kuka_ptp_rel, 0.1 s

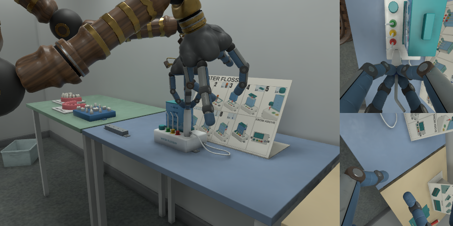R joints 50 -3 -32 127 -1 -95 48, 581 -398 265, 47 -14 -87, 30 -90 31, 50, tips 0 -35 179, 146 0 157, 0 35 179, -146 0 158. L joints -15 44 -34 57 23 -95 -91, 714 -146 182, 0 -1 -100, 70 72 -1, 7, tips 0 14 177, 14 0 178, 1 -13 178, -13 0 178. Torso joints 583. Base. Camera 33 -781 365, 66 71 -23, 73 -68 -1

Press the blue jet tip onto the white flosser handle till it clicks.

R: PTP_REL {A1 -0.02, A2 0.05, A3 -0.02, A4 -0.05, A5 0.00, A6 -0.01, A7 0.04}
R: GRIP(50.0)
L: PTP_REL {A1 0.06, A2 -0.01, A3 0.13, A4 -0.46, A5 0.34, A6 0.64, A7 -0.68}
L: GRIP(0.0)
